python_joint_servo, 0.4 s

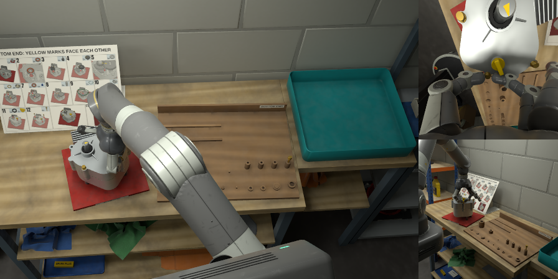R joints -39 44 -17 83 -3 63 21, 622 294 168, 1 0 -100, 94 -34 1, 12, tips 0 -18 158, 30 119 161, 0 17 160, -30 119 162. Torso joints 864. Base. Camera -160 240 1441, 52 -15 -84, -21 -98 4
arm.servo_j([-0.679, 0.771, -0.293, 1.456, -0.052, 1.105, 0.366])
arm.gripper.move(0.012)
arm.move_thumb(0.000, -0.018, 0.158)
arm.move_index(0.030, 0.119, 0.161)
arm.move_middle(0.000, 0.017, 0.160)
arm.move_ring(-0.030, 0.119, 0.162)
torso.move(0.864)
base.move(0.000, 0.000, 0.000)

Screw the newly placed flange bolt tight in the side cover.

arm.servo_j([-0.685, 0.774, -0.300, 1.453, -0.051, 1.109, 0.385])
arm.gripper.move(0.001)
arm.move_thumb(0.000, -0.014, 0.158)
arm.move_index(0.030, 0.125, 0.157)
arm.move_middle(0.000, 0.011, 0.160)
arm.move_ring(-0.030, 0.124, 0.157)
